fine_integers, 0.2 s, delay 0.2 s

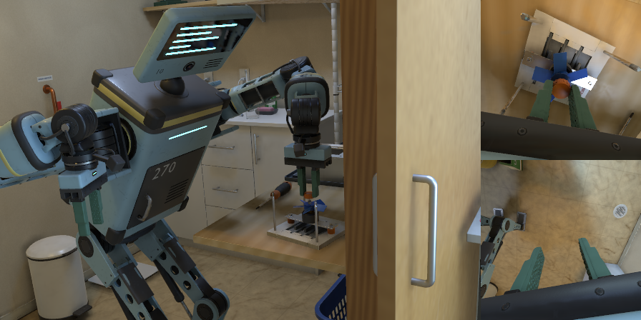R 290 -473 172, 0 0 -100, 39 -92 0, 50. L 534 25 112, 0 1 -100, -100 0 0, 24. Base. Camera 1098 -1105 542, -54 80 -26, 83 55 -7
28972,-47272,17189,-30776,-6256,-8,5040,53415,2475,11224,-22217,22142,108,2386,0,0,0

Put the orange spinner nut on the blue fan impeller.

28983,-47280,17183,-30775,-6254,-5,5040,53482,2622,10846,-22208,22154,123,0,-1,2,1
